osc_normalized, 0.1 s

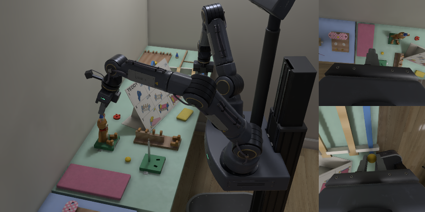R 135 -563 89, 0 0 -100, -99 16 0, 26. L 616 101 352, 33 -9 -94, -26 -97 0, 0. Base. Camera 413 1288 1191, -1 -82 -57, -100 2 0

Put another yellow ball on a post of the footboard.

[0.002, 0.001, 0.010, 0.000, 0.000, 0.000, 0.99, 0.000, 0.000, 0.000, 0.000, 0.000, 0.000, 1.00, 0.000, 0.000, 0.000]
